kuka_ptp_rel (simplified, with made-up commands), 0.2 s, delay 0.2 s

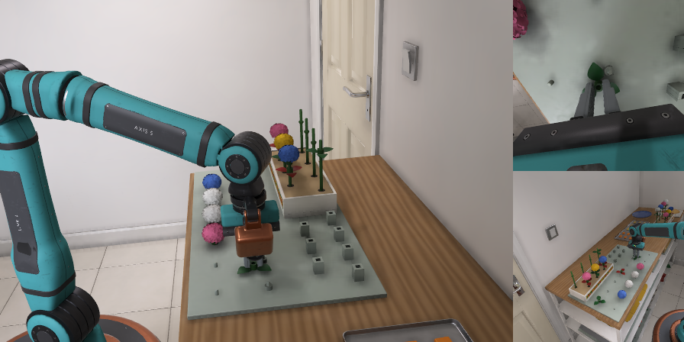R joints 20 -5 113 0 73 67, 558 -177 31, 0 0 -100, 100 7 0, 15. Camera 572 -1054 595, 1 92 -39, 100 -3 -7

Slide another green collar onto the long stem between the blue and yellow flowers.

PTP_REL {A1 -0.38, A2 -0.36, A3 -2.14, A4 0.02, A5 2.59, A6 1.37}
GRIP(10.3)
